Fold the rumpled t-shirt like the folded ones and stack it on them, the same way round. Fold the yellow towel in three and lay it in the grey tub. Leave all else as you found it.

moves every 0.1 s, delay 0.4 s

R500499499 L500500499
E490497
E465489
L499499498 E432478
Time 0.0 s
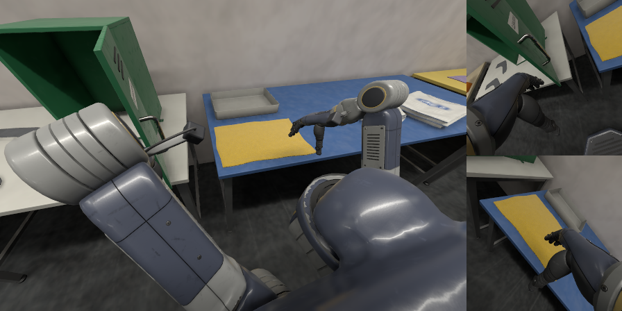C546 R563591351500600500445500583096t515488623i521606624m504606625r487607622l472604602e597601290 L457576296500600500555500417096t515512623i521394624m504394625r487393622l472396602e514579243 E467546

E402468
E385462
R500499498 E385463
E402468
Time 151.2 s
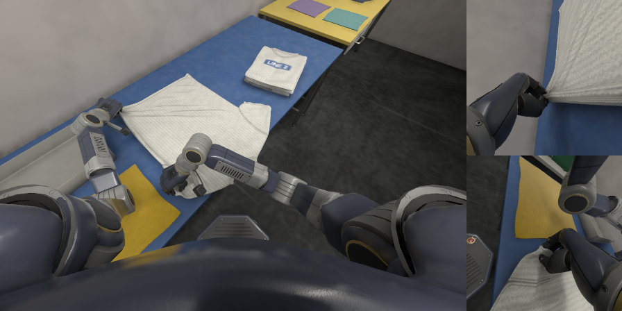C562 R452642286500600499406500465000t517547621i522562627m503558626r487551622l472553610e544619280 L362640377453579539473529408000t515450620i520439626m503445624r487449622l473448609e414616267 E500562

R508499508
R506499505
R503500501
hold
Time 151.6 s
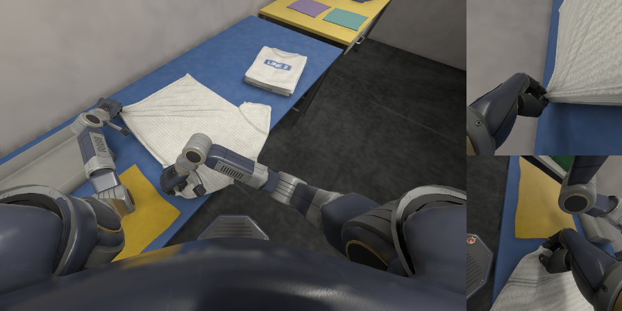C562 R452642287500600500406500465000t517547621i522562627m503558626r487551622l472553610e545619280 L362640377453579539473529408000t515450620i520439626m503445624r487449622l473448609e414616267 E500562

hold
R504493501498499502500 L504495502
R507486504496499503500 L507492505501499500500
R507484505496499504500 L508490507
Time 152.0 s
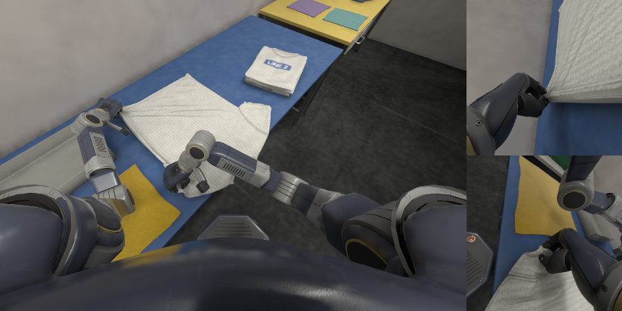C562 R454642288500600500406500465000t517547621i522562627m503558626r487551622l472553610e545619280 L362640377453579539473529408000t515450620i520439626m503445624r487449622l473448609e414616267 E500562

R507484505496498504500 L508491506501499499500
R507484505496498503500 L508491506
R507485505496498504500 L508492507501499500500
R510488508495498505500 L509492508499499501500
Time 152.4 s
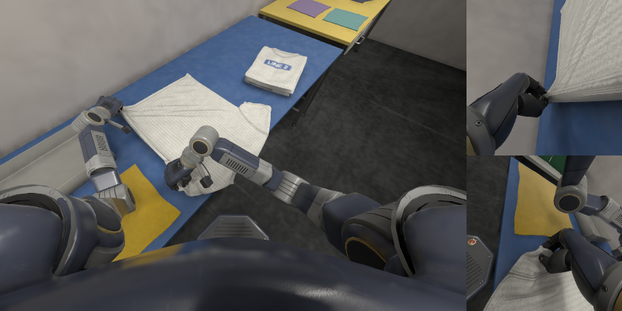C562 R456636290495600494407493464000t517547621i522562627m503558626r487551622l472553610e546619280 L364638379452579539474530408000t515450620i520439626m503445624r487449622l473448609e415616268 E500562

R513490512494498506500 L510493508498499502500
R515491514493497506500 L511494509498500503500
R515492514493496506500r500499499 L510495509497500503500
R514492513494496507500 L510495509497500503500
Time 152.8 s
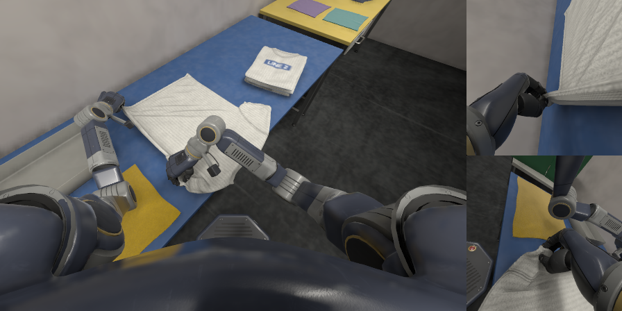C562 R459630293488598487409484462000t517547621i522563627m503558626r487551622l472553610e548618282 L367634383452579538475529408000t515450620i520439626m503445624r487449622l473448609e416615270 E500562

R513491513494497507500 L510495509497500503500
R514491514494497506500 L510495509497500502500
R514493513494497506500 L510495509497500502500
R514498513494497506500 L510498508497501503500
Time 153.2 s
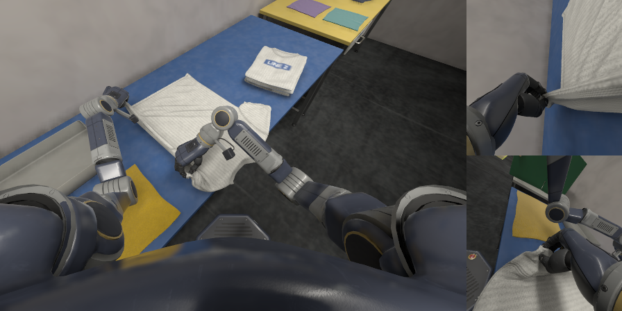C562 R464627299480595477413472459000t517547621i522563627m503558626r487551622l472553610e550618282 L371633387449578535474525407000t515450620i520439626m503445624r487449622l473448609e416614274 E500562

R513502512495497506500 L510500508496501504500
R513504512495497506500 L509501508496501504500
R513504512495497506500 L509501508496501503500
R513505512496497506500 L509501508496501503500
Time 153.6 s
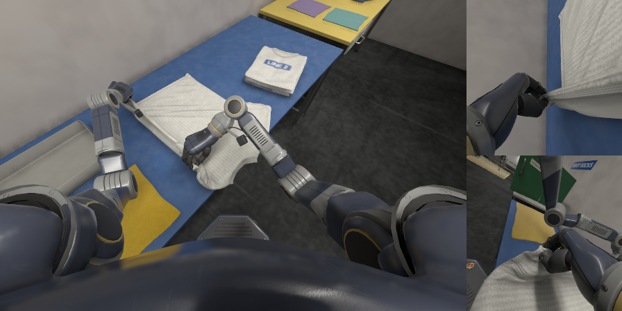C562 R470625305472590466419459459000t517547621i522563627m503558626r487551621l472553610e552617284 L375632391445578531472518406000t515450620i520439626m503445625r487449622l473448609e416611278 E500562

R513505512496497507500 L510502509496502503500
R513504512495497507500 L509502508495502504500
R512505511495497506500 L509502508495501504500
R511508510496497505500 L509504507495502504500
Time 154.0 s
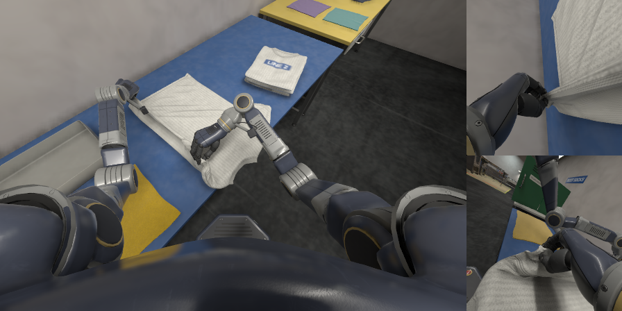C562 R475626310466585459424450458000t518548621i522563627m503558626r487551621l472553610e553616285 L378633395442577527470511405000t515450620i520439626m503445625r487449622l473448609e417608283 E500562

R511511510497498505500 L508507506495503504500
R511513509497498505500 L507507506494503504500
R510513509497497505500 L508507506494503504500
R510513509497497505500 L507508506494503504500
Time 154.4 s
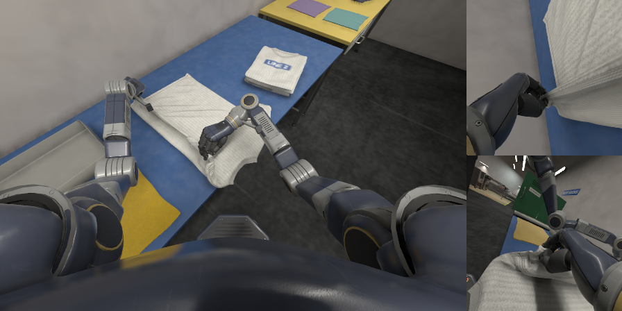C562 R480629316459577451432438459000t518548620i522564627m503558626r487551621l472553610e552614288 L382635399438575522467500406000t515450620i520439626m503445625r487449622l473448609e418605288 E500562

R509512508497498505500 L507508505494502504500
R506507504 L504503503
L502499500499501501500
L501498498
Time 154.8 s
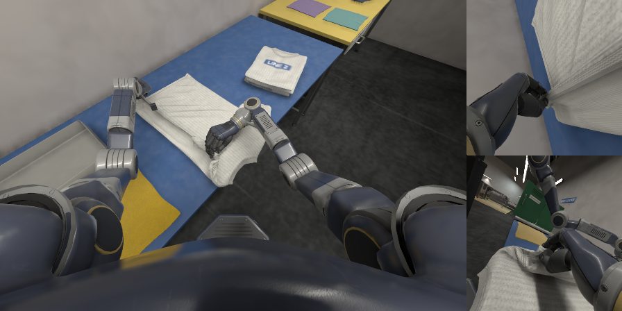C562 R484636320455571445439431461000t518548620i522564627m503558626r487551621l472553610e551610292 L385639402435574517463489408000t515450620i520439626m503445625r487449622l473448609e419600293 E500562

hold
hold
hold
R501499499500500501500
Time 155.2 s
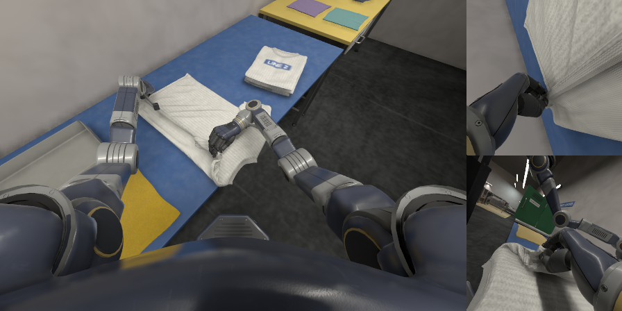C562 R485637321455570445440430461000t518548620i522564627m503558626r487551621l472553610e550609294 L385640403434573517462486408000t515450620i520439626m503445625r487449622l473448609e420599295 E500562

hold
Rl500499499
R501500499t502525486i498472488m502488494r500501500l500501500 Lt504477487i499525490m502509496r500499500l500498500
Rt499507497i498483494m501494497r500504500l500504500 Lt502494497i500514495m502503498r500496500l499495500
R502500499t498489503i500494497m501501499r500509500l501507500 Lt500513504i499502499m501496501r500492500l500493500
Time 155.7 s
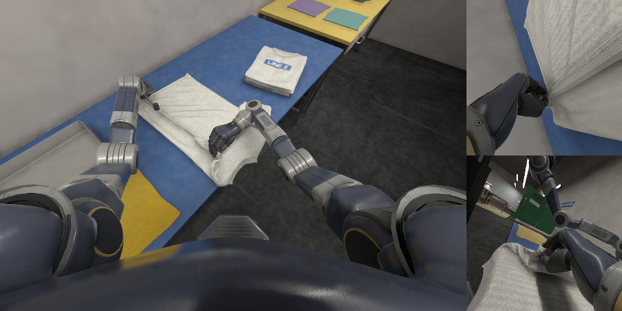C562 R485637321454569445441430461000t518548620i522564627m503558626r487551621l472553610e550609294 L385640403434573517462487408000t515450620i520439626m503445625r487449622l473448609e420599295 E500562

R502500500t498488503i502494498m500501499r500507500l500506500 L501500499t499514504i497502499m500497500r500494500
R502500500t498483503i501501499m500507500r500509500l500509500 Lt499522505i498496499m500491500r500491500l500491500
Rt498488502i500501499m500504500r500503500l499505500 Lt499512503i500498500m500497500r500497500l500496500
R502500499t499488501i500507500m500507501r500507500l500508500 L501499498t500510500i500493500m500493500r500492500l500492500
R502500500t500499500i500503500m500502500r500502500l500503500 Lt500500499i501498500m500499500r500497500l500497500
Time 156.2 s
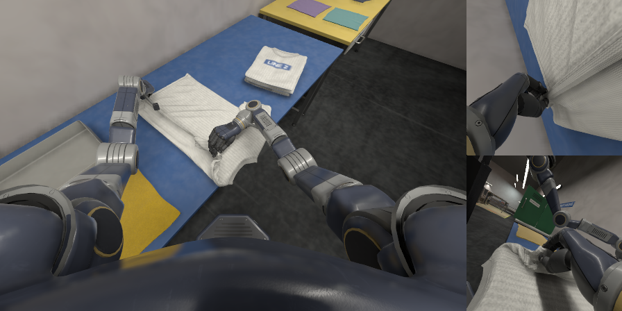C562 R485637322454569445441430461005t516539623i521560625m504558625r487558621l473558609e550608294 L385640403434573517462486408002t516459623i521442626m504442625r487443622l473442609e420599295 E500562

Rt501497500i500507501m500506500r500507500l500507500 L501500499t500505499i500493500m500493500r500492500l500492500
R502499500t501501499i500502500m500502499r500503500l500502500 Lt500501500i500498500m500498500r500498500l500497500
R505499503t500496500i500506500m500506500r500506500l500506500 L504497501t500506500i500494500m500494500r500494500l500494500
R508497507t500499500i500501500m500501500r500501500l500501500 L507495504t500502500i500498500m500498500r500498500l500498500
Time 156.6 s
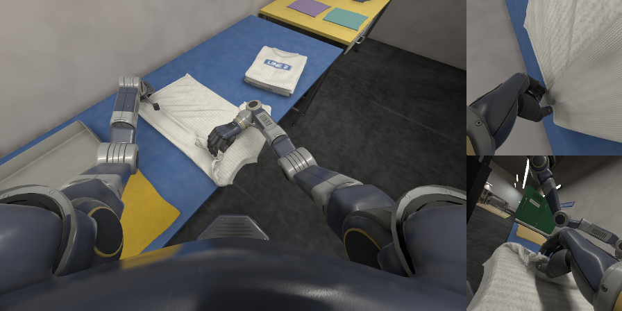C562 R485637322454569445441430461023t514526625i521563625m504564625r487564621l473566609e550608295 L385641402434573517462487408020t515472625i521437625m504436625r487437622l472435610e420599294 E500562

R510495509t500495500i500505500m500505500r500505500l500505500 L510494506t500505500i500495500m500495500r500495500l500495500
R511495510t500498500i500502500m500502500r500502500l500502500 L510494506t500502500i500498500m500498500r500498500l500498500
R511496510t500495500i500505500m500505500r500505500l500505500 L509493506t500504500i500495500m500496500r500495500l500495500
R511495510t500498500i500502500m500502500r500502500l500502500 L510493506t500502500i500498500m500498500r500498500l500498500
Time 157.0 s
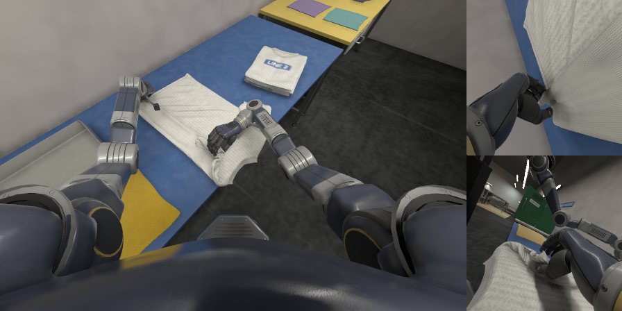C562 R487637323454569444441430461029t515525624i521569625m504569625r487569621l473571609e550606296 L386640403434573517462487408029t515475624i521432625m504431625r487431622l472429610e421598296 E500562

R510491507502502496500t500496500i500504500m500503500r500504500l500504500 L512489501502498497500t500504500i500496500m500496500r500496500l500496500
R509486503504504492500t500498500i500502500r500501500l500502500 L514484495505496494500t500502500i500498500m500498500r500498500l500498500
R509484500505505491500t500497500i500503500m500503500r500503500l500503500 L515481491506496492500t500503500i500497500m500497500r500497500l500497500
R509483499505506491500 L514480490506495492500
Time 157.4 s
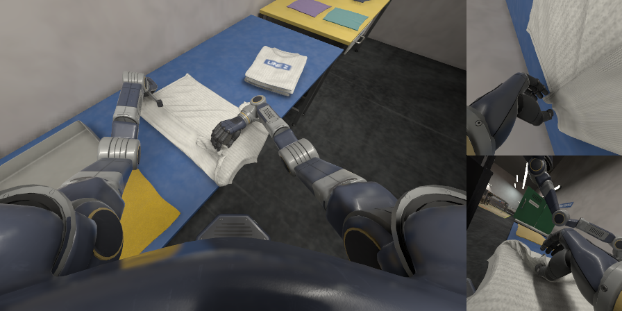C562 R491635329454569444441429461038t515521625i521573625m504574625r487574621l473576609e550601301 L391638407434573517462486408038t515479624i521427625m504427625r487426622l472424610e422595299 E500562

R509483500505506490500t500497500i500503500m500503500r500503500l500503500e516505494 L514481491505495492500t500503500i500498500m500497500r500498500l500497500
R509484501505506490500i500502500 L515481492505496492500i500498500
R509484502505506491500t500497500i500502500m500502500r500502500l500502500 L515481492506495492500t501503500i500497500m500498500r500497500l500498500
R509484501504506491500r500502500 L514482491505495493500i500498500
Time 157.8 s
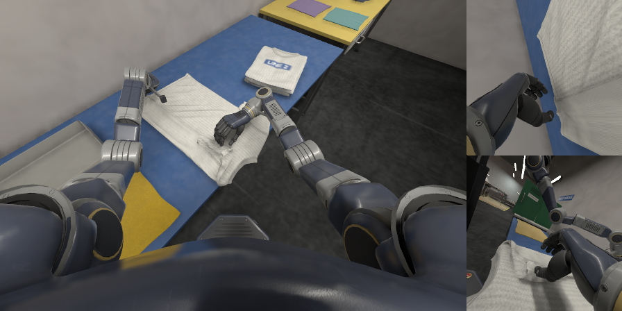C562 R495629331460579453429441461044t515518624i521576625m504576625r487577621l473579609e557606297 L397630405441578519467498405044t514482624i521424626m504424625r487423622l472421610e423600295 E500562

R510486498504509492500 L514484484503497493500
R512489495503512494500 L514487475500498494500
R513490493503513495500 L513488471499498494500
R513490494503513495500 L512488471499498494500
